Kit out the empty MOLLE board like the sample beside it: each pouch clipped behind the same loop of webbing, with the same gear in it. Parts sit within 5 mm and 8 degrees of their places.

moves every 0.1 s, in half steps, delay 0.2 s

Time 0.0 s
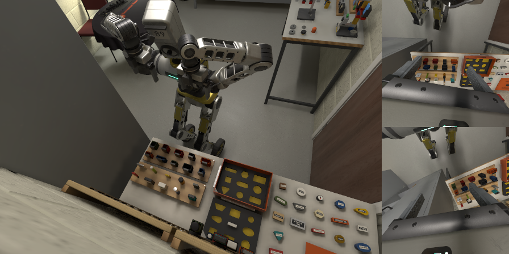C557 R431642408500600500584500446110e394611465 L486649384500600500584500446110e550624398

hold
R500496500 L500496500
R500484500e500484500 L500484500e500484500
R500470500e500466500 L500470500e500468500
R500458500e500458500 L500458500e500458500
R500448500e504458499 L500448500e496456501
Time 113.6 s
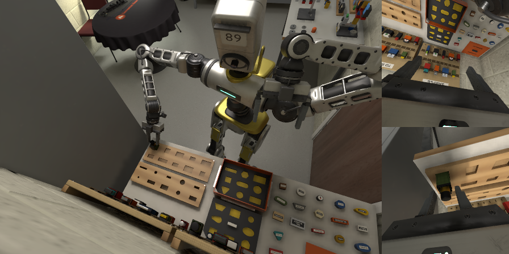C557 R417728369481584450593500464046e420651462 L549629326485585449596500472110e625601341

R497538497479500508500e505522502
R499526498e503514503
R502508499494500502500e501506502
R502500499498500501500
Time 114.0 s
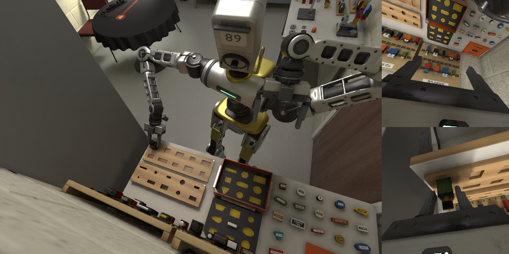C557 R416734368477577441593500464046e421655463 L549629326485585449596500472110e625601341

hold
R500500500
R500500500500500500480
R500500500
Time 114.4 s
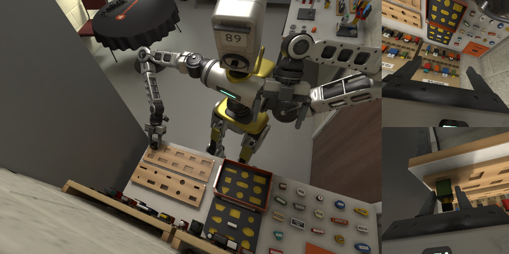C557 R417734368477576440593500464046e421656463 L549629326485585449596500472110e625601341

hold
hold
R500496500
R500474500
R499446496
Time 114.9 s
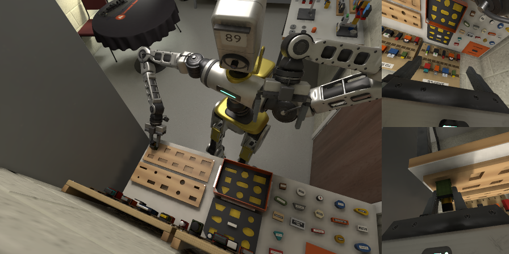C557 R417734368477576440593500464033e421656463 L549629326485585449596500472110e625601341

R493424486
R487410471
R478412452
R474422439
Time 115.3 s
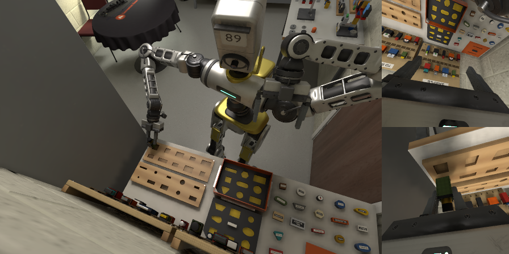C557 R415721366477576440593500464033e422654466 L549629326485585449596500472110e625601341

R468434429
R466440423
R462444420e475468426
R462448418e479470425
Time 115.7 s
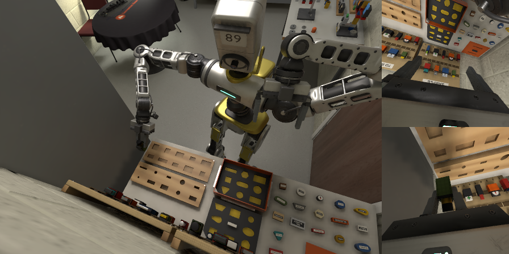C557 R409705352477577440593500464033e418650458 L549629326485585449596500472110e625601341

R464448417e485472423
R464450419e489478423
R462448418e495476421
R462448420e499480422
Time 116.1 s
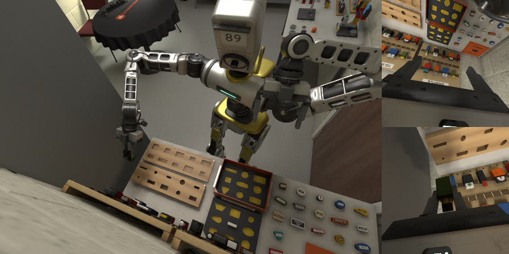C557 R401693334477577440593500464033e413644441 L549629326485585449596500472110e625601341

R462444420e505478420
R465446421e510480416
R465440421
R467440427
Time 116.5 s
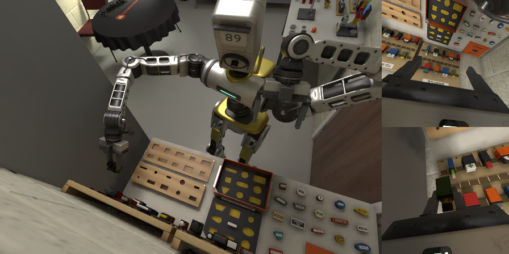C557 R393681316477577440593500464033e413639423 L549629326485585449596500472110e625601341

R472446440
R480458456
R490476478
R495490493
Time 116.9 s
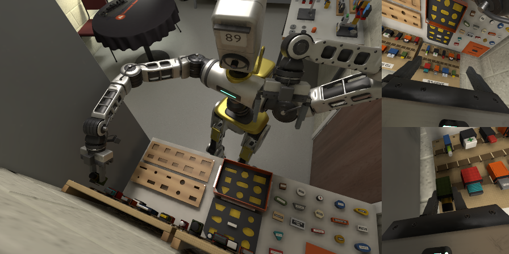C557 R387669301477577440593500464033e418635404 L549629326485585449596500472110e625601341

hold
hold
R497504492
R493508486
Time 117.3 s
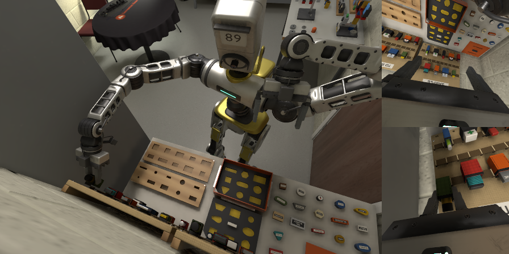C557 R386667299477576440593500464033e419634400 L549629326485585449596500472110e625601341

R493516488
R497522497
R497540499
R500544500
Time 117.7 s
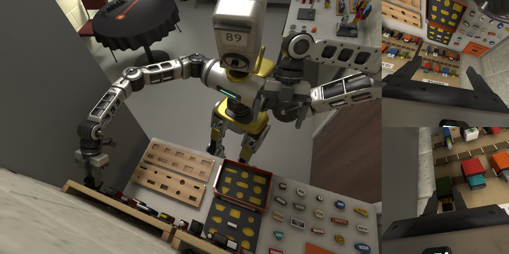C557 R385669297477576440593500464033e420635398 L549629327485585449596500472110e625601340

R501542502
R501532502
R501516502
hold
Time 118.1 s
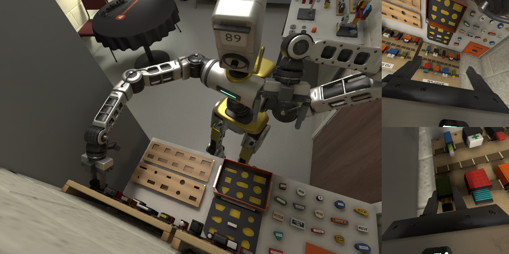C557 R385677297477576440593500464033e419639399 L549629326485585449596500472110e625601340

hold
R500504500504500499514
R501502504
R505498515
R511490530
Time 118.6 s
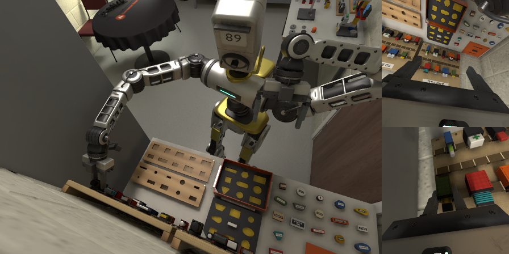C557 R385678297476576440593500464044e419640399 L549629326485585449596500472110e625601340

R522484554
R535482572500500500540
R550482578500500500540
R565482572500500500534
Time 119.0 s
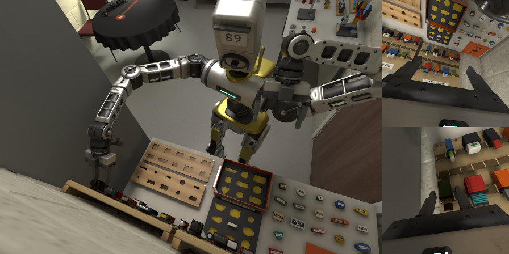C557 R388677304477577440593500464047e416638407 L549629326485585449596500472110e625601341

R576484562
R579486554
R568488541
R551490530
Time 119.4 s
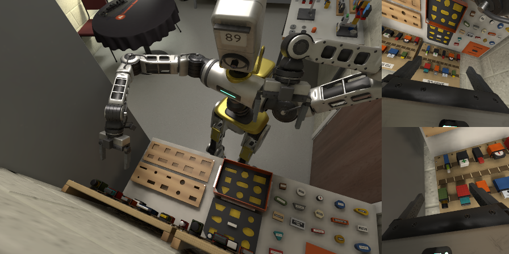C557 R401673320476576440593500463110e414635425 L549629326485585449596500472110e625601340

R527496516
hold
R500500500
hold
